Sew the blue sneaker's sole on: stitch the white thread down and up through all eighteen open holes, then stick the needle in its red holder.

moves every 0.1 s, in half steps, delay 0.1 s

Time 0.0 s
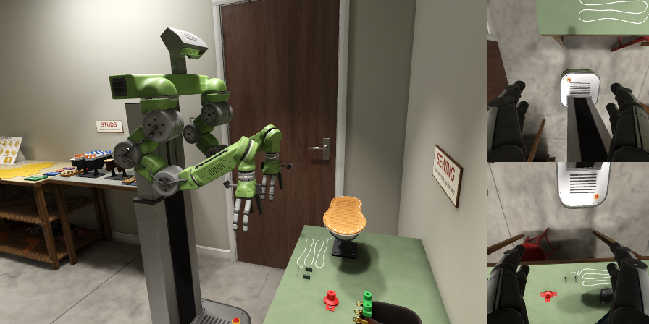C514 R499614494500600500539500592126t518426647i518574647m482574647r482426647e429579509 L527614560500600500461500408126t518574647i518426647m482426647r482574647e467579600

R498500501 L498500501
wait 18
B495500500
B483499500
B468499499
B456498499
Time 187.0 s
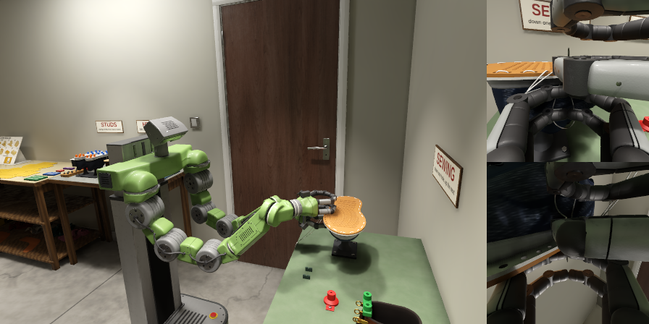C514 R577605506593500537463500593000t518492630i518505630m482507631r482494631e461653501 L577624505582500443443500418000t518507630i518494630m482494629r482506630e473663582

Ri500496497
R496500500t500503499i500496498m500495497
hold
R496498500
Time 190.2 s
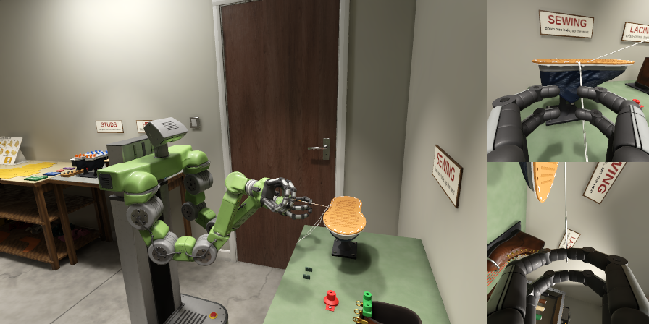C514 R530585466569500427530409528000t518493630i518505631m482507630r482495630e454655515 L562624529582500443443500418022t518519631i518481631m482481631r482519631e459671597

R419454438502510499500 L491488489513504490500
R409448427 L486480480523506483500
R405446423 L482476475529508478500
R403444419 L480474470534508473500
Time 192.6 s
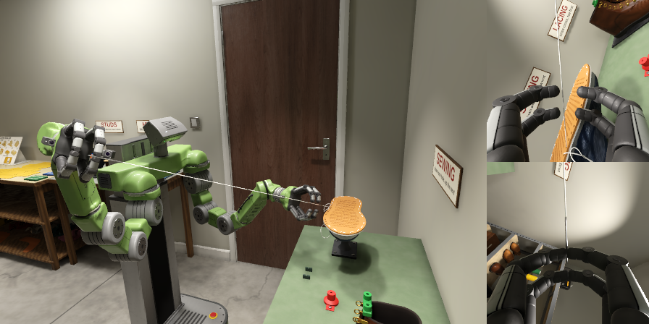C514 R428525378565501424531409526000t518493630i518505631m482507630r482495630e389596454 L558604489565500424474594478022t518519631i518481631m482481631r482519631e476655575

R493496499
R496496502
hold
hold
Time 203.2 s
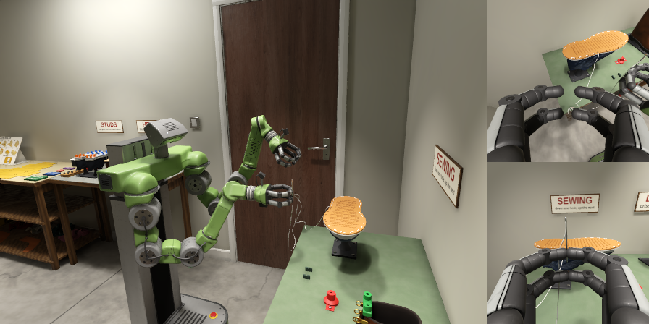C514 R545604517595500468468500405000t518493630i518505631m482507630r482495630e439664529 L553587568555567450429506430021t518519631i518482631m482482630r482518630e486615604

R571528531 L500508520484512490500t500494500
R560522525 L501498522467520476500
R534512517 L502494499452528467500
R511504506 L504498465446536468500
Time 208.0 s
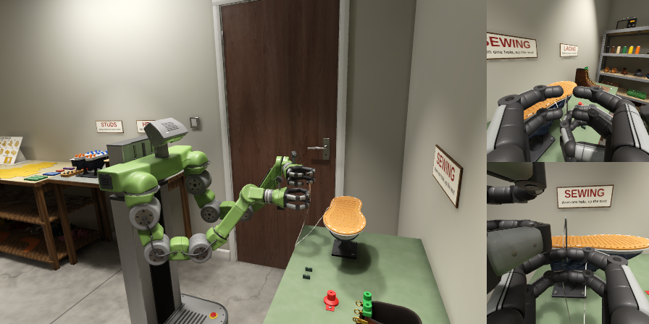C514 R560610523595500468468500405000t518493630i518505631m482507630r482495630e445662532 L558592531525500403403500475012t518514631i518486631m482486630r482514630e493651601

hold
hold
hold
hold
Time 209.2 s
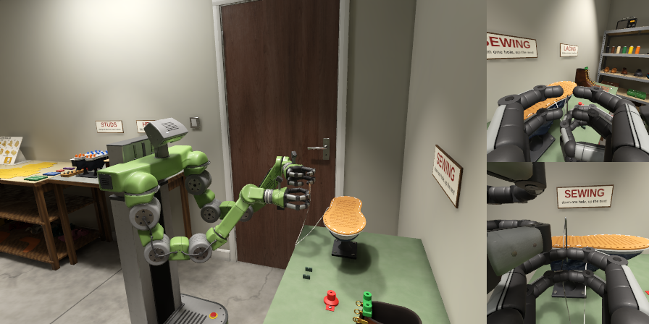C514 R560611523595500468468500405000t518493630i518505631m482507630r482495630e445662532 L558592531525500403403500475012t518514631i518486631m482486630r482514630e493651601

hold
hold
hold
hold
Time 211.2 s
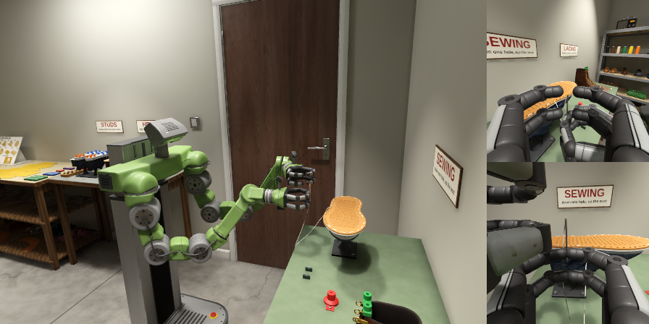C514 R560611523595500468468500405000t518493630i518505631m482507630r482495630e445662532 L558592531525500403403500475012t518514631i518486631m482486630r482514630e493651601

L502498479
R497500499 L506498469
L506498464
L505498472
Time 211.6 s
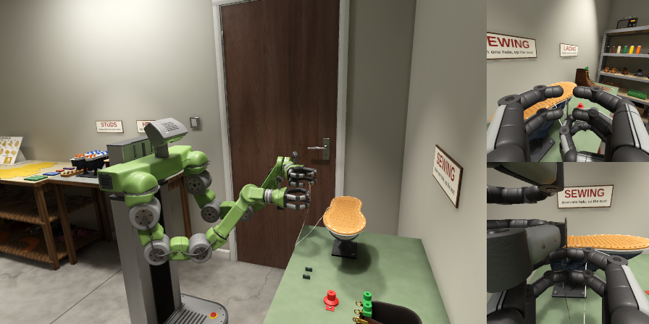C514 R560611523595500468468500405000t518493630i518505631m482507630r482495630e445662532 L559592525525500403403500475012t518514631i518486631m482486630r482514630e494650598

L501498482t500498500i500503500m500502500r500498500
L498496492t500496500i500505500m500505500r500495500
Lt500496500i500505500
Lt500496500i500505500m500505500r500495500
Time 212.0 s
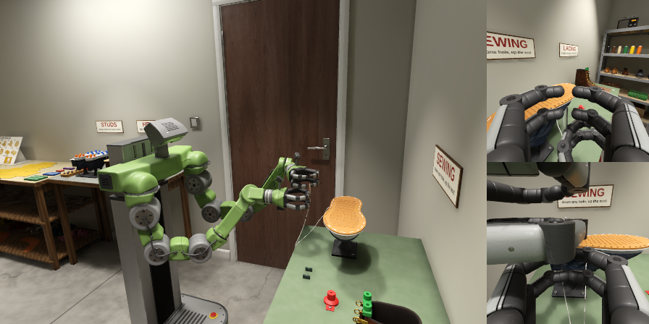C514 R560611523595500468468500405000t518493630i518505631m482507630r482495630e445662532 L560592522525500403403500475004t518510631i518490631m482489630r482511630e495649596

Lt500496500i500505500m500505500r500495500
Lt500496500i500505500m500505500r500495500
Lt500496500m500504500r500496500
Lt500500499i500503498m500502498r500498498
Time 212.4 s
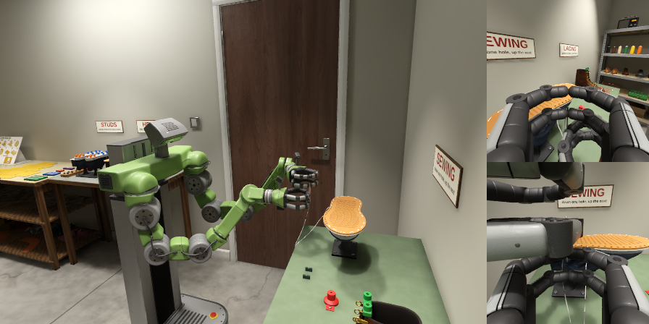C514 R560611523595500468468500405000t518493630i518505631m482507630r482495630e445662532 L560592522525500403403500475000t518507631i518494631m482493631r482507631e495649596

L496500502t500500498r500498497
Lt500498498i500505497m500504498r500496498
Rt500503498i500494496m500494497 L496498502
Rt500501499i500498498m500497499r500502498 L496498502t500497499
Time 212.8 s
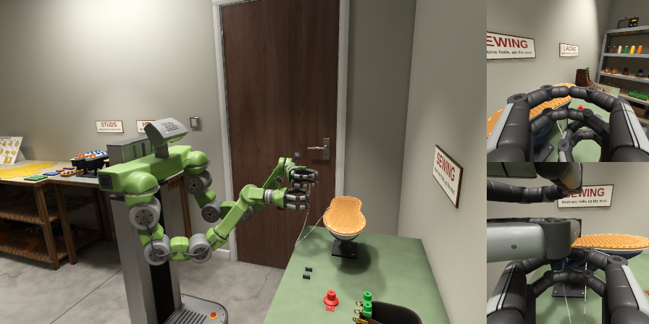C514 R560611523595500468468500405000t518493630i518505631m482507630r482495631e445662532 L560592523525500403403500475000t518507630i518495630m482494631r482507631e495649597

Rt500496500i500504499m500503500r500496500
Rt500494500i500508499m500507500r500492500
Rt500494500i500508500m500507500
Rr500495500 Lt500498499
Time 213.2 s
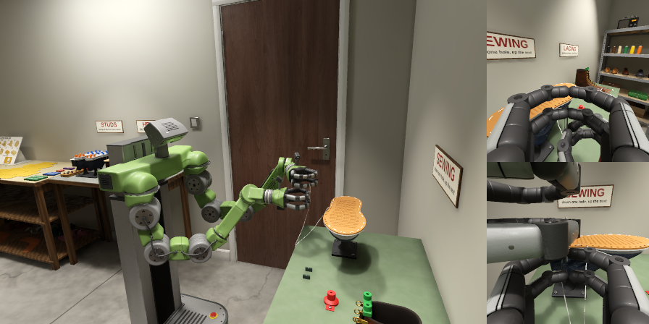C514 R560611523595500468468500405008t518487630i518511630m482512630r482488630e445662532 L560592523525500403403500475000t518507631i518495631m482494631r482507631e494649597

Lt500496498i500506497m500506497r500494497
hold
R496498500 Lr500494496
R488498503 Lm500506496
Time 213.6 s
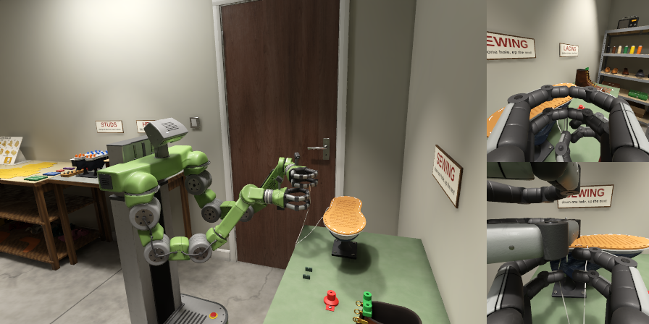C514 R560611523595500468468500405011t518486630i518514630m482514630r482486630e445662532 L560592523525500403403500475000t518506630i518495631m482494631r482506631e494649597

R478500504
R462506498 L499498498
R450516488 L502496499
R452532458 L504496498
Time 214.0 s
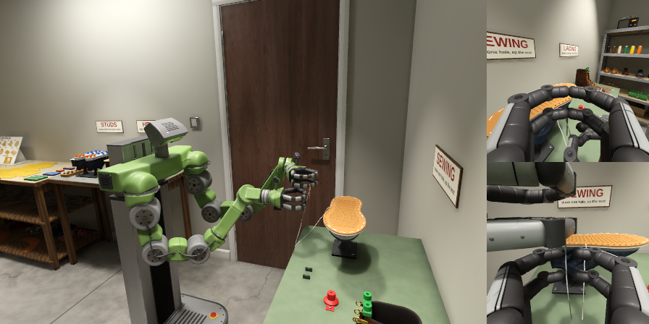C514 R555612524595500468468500405011t518486630i518514630m482514630r482486630e439666531 L560592523525500403403500475000t518506630i518495631m482494631r482507631e495649597

R466544430 L505496497
R497546416 L507498497
R530540416 L507498497
R568528427 L507496497
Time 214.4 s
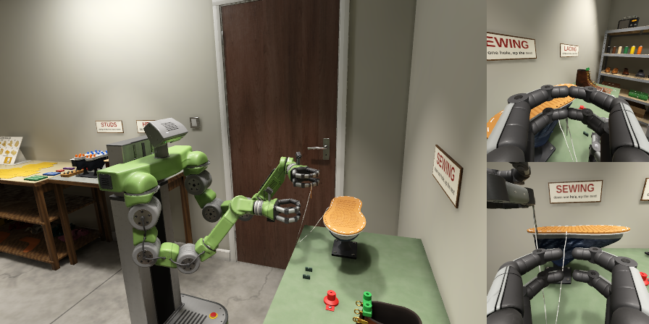C514 R551621509595500468468500405011t518486630i518514630m482514630r482486630e434671523 L562592523525500403403500475000t518506630i518495631m482494631r482507631e496648596

R591516443 L509496491
R589508468 L517496475
R575502490 L527498457
R553498509 L533498438
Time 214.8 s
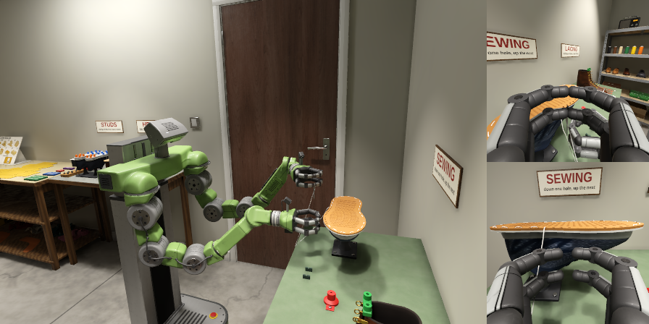C514 R569625499595500468468500405011t518486630i518514630m482514630r482486630e446666520 L566591519525500403403500475000t518506630i518495631m482494631r482507631e498645594

R531498519 L537498428
R515498517 L532500435
R505496511 L521502449
R500498504 L509502467
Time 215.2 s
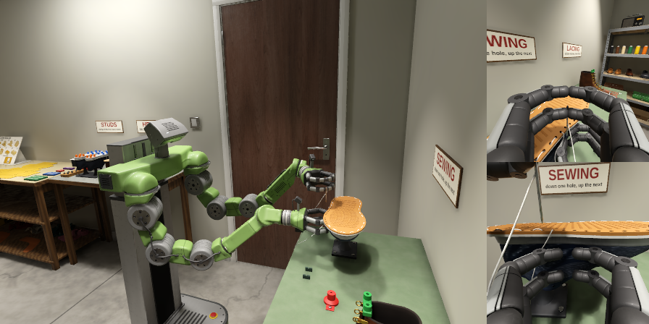C514 R576625502595500468468500405011t518486630i518514630m482514630r482486630e450664522 L573592505524500403403500476000t518506630i518495631m482494631r482507631e502639587

L502502481
hold
hold
hold
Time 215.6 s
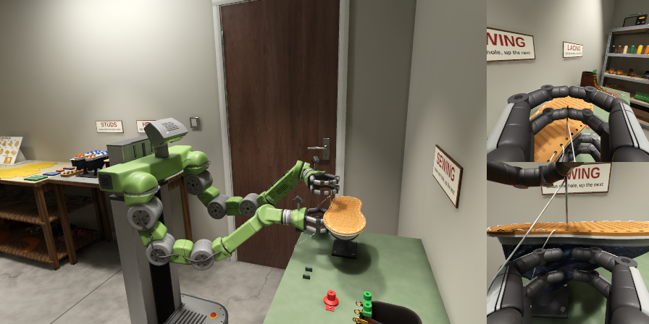C514 R576625502595500468468500405011t518486630i518514630m482514630r482486630e450664522 L574592501525500403403500475000t518506630i518495631m482494631r482507631e502639585

hold
L497498499
hold
hold
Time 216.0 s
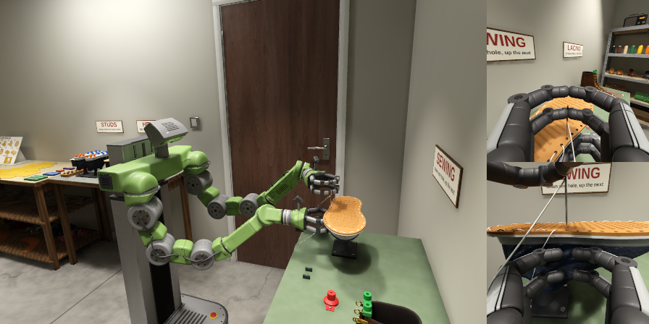C514 R576625502595500468468500405011t518486630i518514630m482514630r482486630e450664522 L574592501525500403403500475000t518506630i518495631m482494631r482507631e502639585

hold
hold
hold
hold
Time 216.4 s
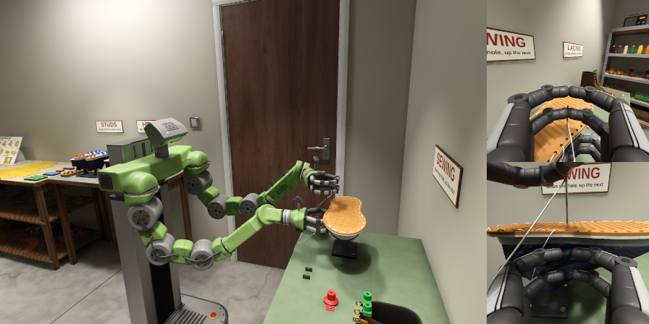C514 R576625502595500468468500405011t518486630i518514630m482514630r482486630e450664522 L574592501525500403403500475000t518506630i518495631m482494631r482507631e502639585

hold
hold
hold
hold
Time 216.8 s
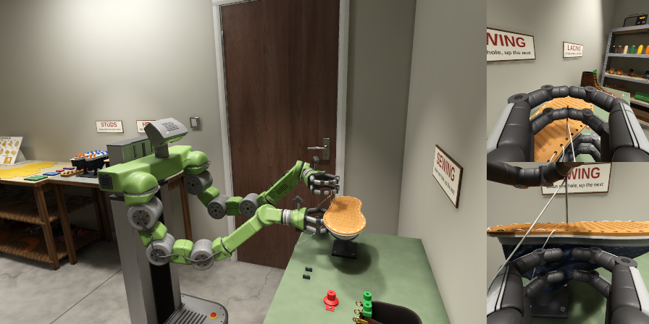C514 R576625502595500468468500405011t518486630i518514630m482514630r482486630e450664522 L574592501525500403403500475000t518506630i518495631m482494631r482507631e502639585

hold
L498500501
L498504501
L496512502
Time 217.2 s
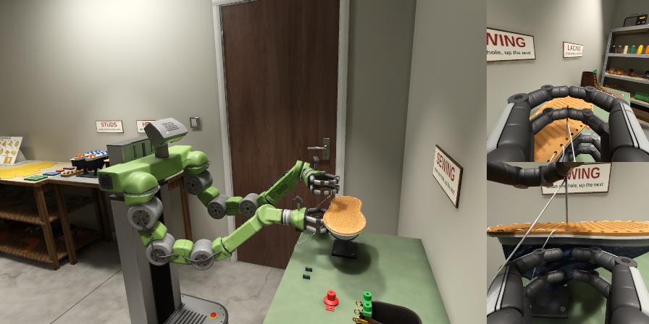C514 R576625502595500468468500405011t518486630i518514630m482514630r482486630e450664522 L575593501525500403403500475000t518506630i518495631m482494631r482507631e502639585

L496520500
L497528499
L497532499
L498536501
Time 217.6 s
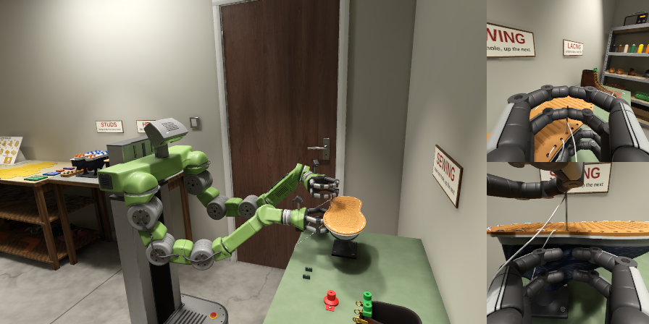C514 R576625502595500468468500405011t518486630i518514630m482514630r482486630e450664522 L574599501525500403403500475000t518506630i518495631m482494631r482507631e500643586

L498534501t500498499i500504498m500504498r500496498
L497526499
L497516499i500503498
Lt500498499
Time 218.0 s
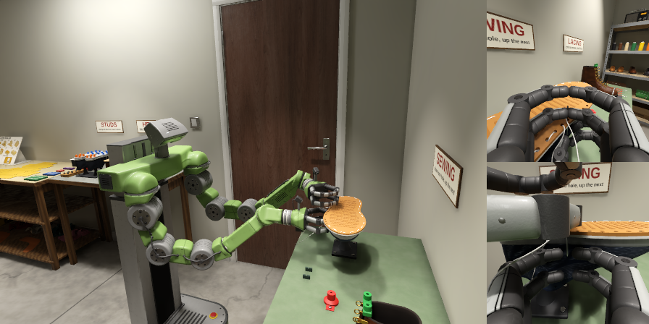C514 R576625502595500468468500405011t518486630i518514630m482514630r482486630e450664522 L574604501525500403403500475000t518507631i518495631m482494631r482507631e499647586

Lt500499499
Lt500498498i500505497m500505497r500495497
Lt500497497i500506496m500506496r500494496
Lt500496498i500506497
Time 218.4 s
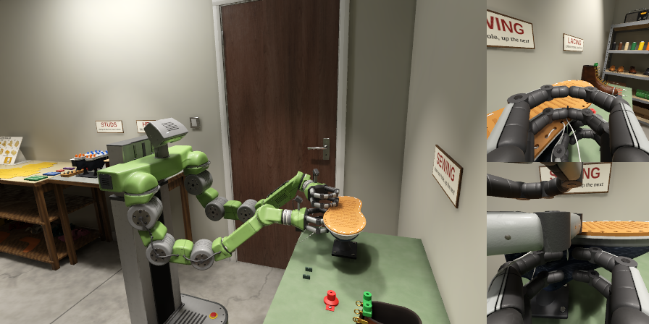C514 R576625502595500468468500405011t518486630i518514630m482514630r482486630e450664522 L575605501525500403403500475000t518507630i518495630m482494631r482507631e499647586

hold
hold
Lt500499499i500503498m500504498r500496498
hold
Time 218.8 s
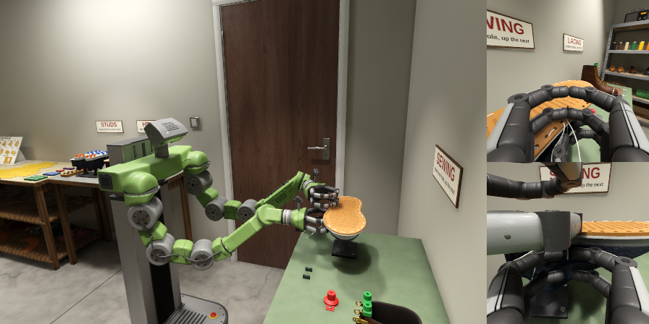C514 R576625502595500468468500405011t518486630i518514630m482514630r482486630e450664522 L575605501525500403403500475000t518507630i518495631m482494631r482507631e499647586

hold
hold
Li500502499m500503498
hold
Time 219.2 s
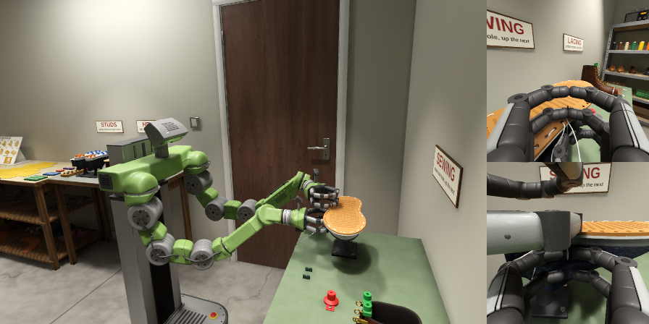C514 R576625502595500468468500405011t518486630i518514630m482514630r482486630e450664522 L575605501525500403403500475000t518507630i518495630m482494631r482507631e499647586

hold
Lt500499499
Li500502498r500497498
hold
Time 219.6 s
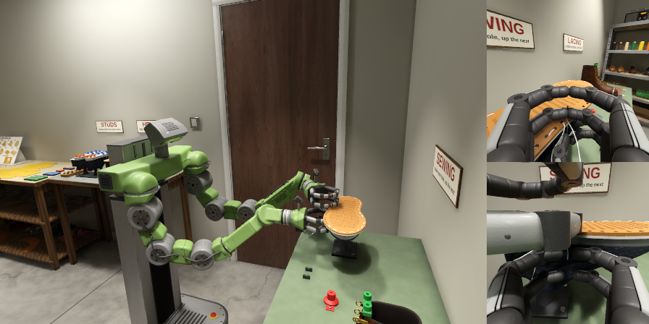C514 R576625502595500468468500405011t518486630i518514630m482514630r482486630e450664522 L575605501525500403403500475000t518508630i518495630m482494631r482506631e499647586

Rt500505500i500495500m500495500r500505500
hold
Rt500505500i500495500m500495500r500505500
Rt500503500i500495500m500495500r500505500
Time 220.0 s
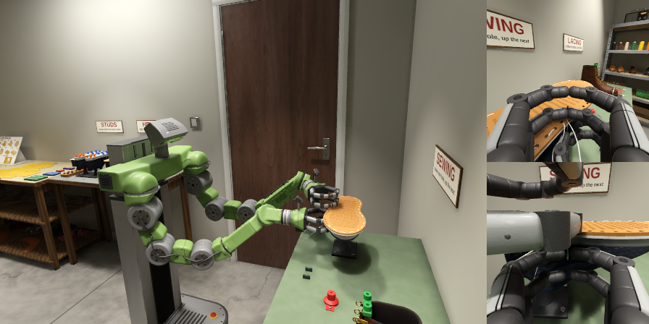C514 R576625502595500468468500405003t518491630i518510630m482510631r482490631e450664522 L575605501525500403403500475000t518508630i518495630m482494631r482506631e499647586

Rt500503500i500495500m500495500r500505500
Rt500503500i500495500m500495500r500505500
Rt500499500i500500499m500495500r500505500
Ri500501499m500494499r500506499
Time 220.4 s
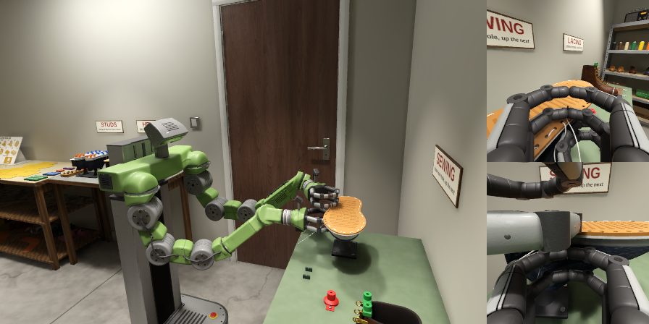C514 R576625502595500468468500405000t518493631i518506631m482506632r482494632e450664522 L575605501525500403403500475000t518508630i518495630m482494631r482507631e499647586

Rt500501500i500497499m500497498r500503498
Rt500504498i500494497m500494495r500506495
Ri500493497m500493495r500507495 Lm500503498
R496498502 Lt500498499i500504498m500504497r500496497
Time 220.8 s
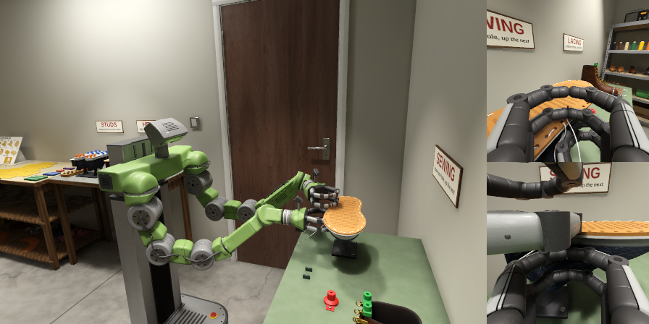C514 R576625502595500468468500405000t518493630i518506631m482506631r482494631e450664522 L575605501525500403403500475000t518508630i518495630m482494631r482506631e499647586

Lt500497498i500505497m500505496r500495496
R494498501 Li500505498m500506497r500494497
Lt500497499i500504498m500505497r500495497
Lt500501500i500499500m500500499r500500499
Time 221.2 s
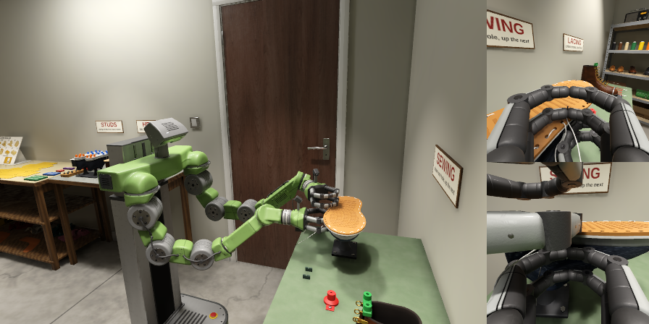C514 R575625502595500468468500405000t518493630i518505631m482506631r482494631e449664522 L575605501525500403403500475000t518507630i518495630m482494631r482506631e499647586

Lt500505500i500494500m500495499r500505499
Lt500506500i500491500m500492500r500507500
Li500493501r500507501
Lm500496501
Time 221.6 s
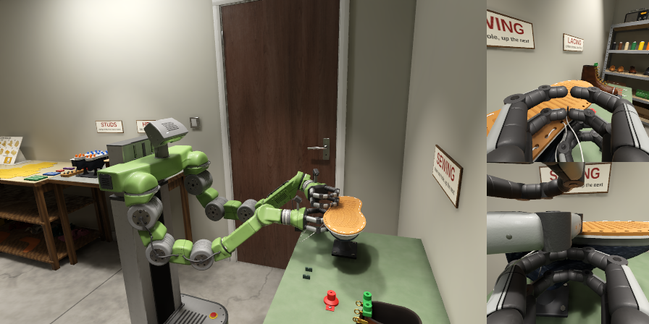C514 R575625502595500468468500405000t518493630i518505631m482506631r482494631e449664522 L575605501525500403403500475008t518512630i518489630m482488630r482511630e499647586

hold
hold
R498500501 L495498504t500505501i500495500m500496500r500504500
R498502501 L494498511t500506501m500495500r500505500
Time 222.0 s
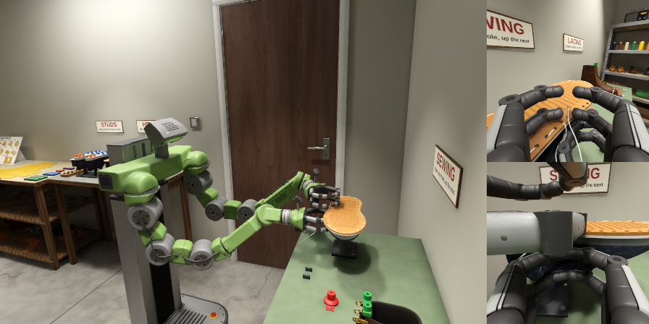C514 R575625502595500468468500405000t518493630i518505631m482506631r482494631e449664522 L574605501525500403403500475011t518514630i518486631m482486631r482514631e499647587

R498508501 L489498525
R497518499 L484498542i500498500
R496530500 L479500560
R493540499 L471498575
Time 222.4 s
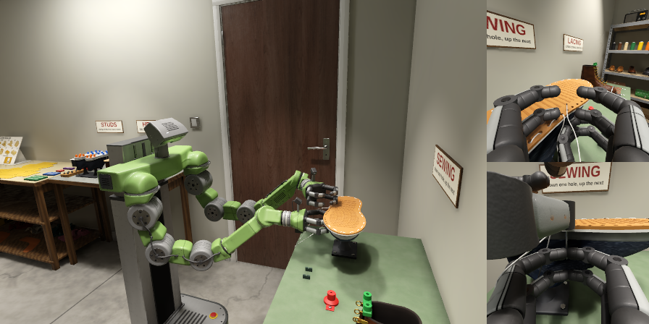C514 R575629502595500468468500405000t518493630i518505631m482506631r482494631e448666522 L572605511525500403403500475022t518519631i518481631m482481631r482519631e497650591

R483540492497500499500 L469500580t500495500i500505500m500505500r500495500
R465532481492498502500e485514496 L469500576t500496498i500504498m500503498r500496498e489528538
R447516467477494508500e454528481 L472500559500500500500t500498500i500502500m500501500r500499500e498514519
R431498450454488515500 L476506535500498500500t500500499i500501500m500501500r500499500
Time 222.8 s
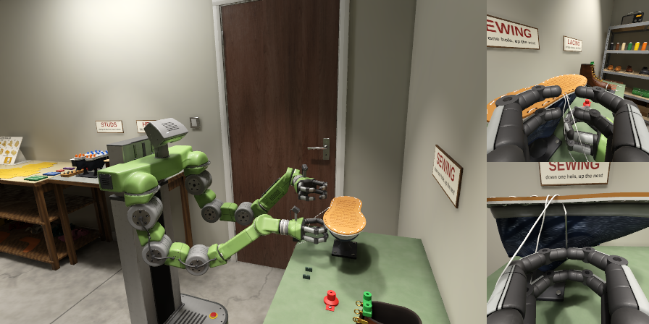C514 R570636500595500469469495405000t518493630i518505631m482506631r482494631e440672520 L566605525525500403403500475015t518516630i518485630m482484630r482515630e493656599

R424482436433484517500 L479514512500492500500t500498499i500504499m500504499r500496499
R427472432419482520500 L477522493500488500500t500501500i500500501m500500501r500500501
R428468430412480519500 L475530483500484500500t500499500i500503499m500503499r500497499
R426468426406478515500 L473536479500480500500t500501501i500500501m500499501r500501501
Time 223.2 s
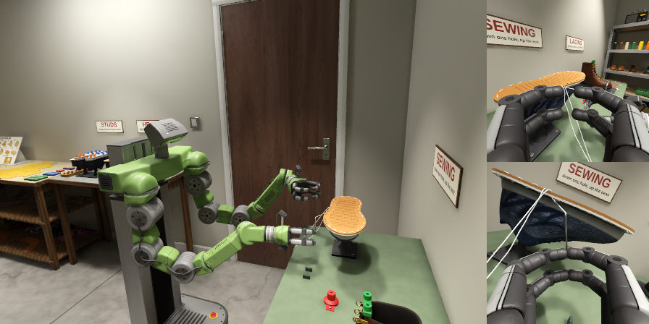C514 R553631485598500482486438423000t518493630i518505631m482506631r482494631e429674512 L561610527534500406406500466013t518515630i518486630m482486630r482514630e486663599

R426468426402478512500 L471540476500478500500t500498500i500503499m500503499r500497499
R429466431399478509500 L469538477500478500500t500499501i500499501m500500501r500501501
R439468444399478505500 L468540477500478500500
R462472475399480500500 L468540477499476498500
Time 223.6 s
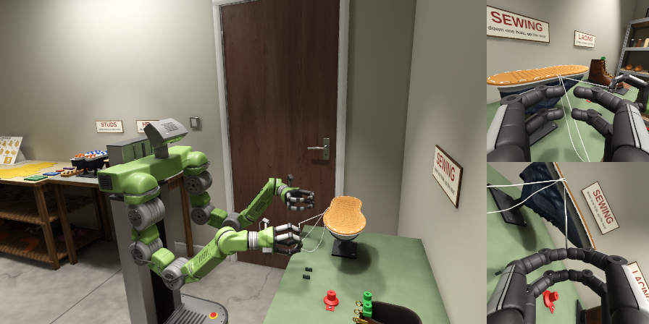C514 R538625471600500499500401484000t518493630i518505631m482506631r482494631e426675503 L556619522549500413413500451011t518514631i518487631m482487631r482514631e473672597

R489476509397482497500 L470540478499476498500i500499500
R512480541398482494500 L470540478500478500500
R527482563399484491500 L470540478500478500500
R533482571400486489500 L470540478500476500500
